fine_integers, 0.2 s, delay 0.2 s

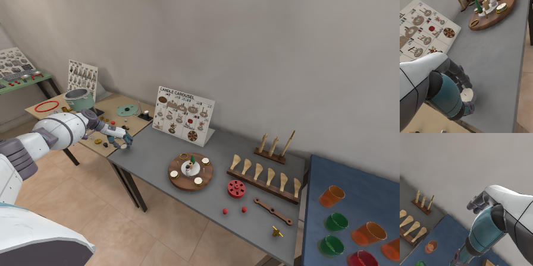R 560 -410 1332, 0 0 -100, 100 0 0, 119, tips 21 -14 152, 30 130 154, 6 130 155. L 620 687 824, 6 0 -100, -51 86 -3, 29, tips 21 -33 153, 34 -83 155, 9 -82 154. Base. Head 18 42. Camera 106 26 1555, 71 23 -67, 31 -95 0
55961,-40962,133194,22201,22224,29,11900,2127,-1350,15193,2995,12958,15360,574,13026,15451,62019,68730,82449,-8219,29762,-281,2895,2118,-3324,15295,3395,-8294,15458,854,-8224,15442,0,0,0,3147,7327

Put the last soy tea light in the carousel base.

56019,-40953,133155,22203,22225,19,11900,2126,-1344,15195,2996,12954,15362,572,13023,15453,62119,68374,82659,-8225,29766,-308,1392,2221,-5275,14791,3240,-7246,15154,854,-7272,15090,8,0,-1,3141,7330
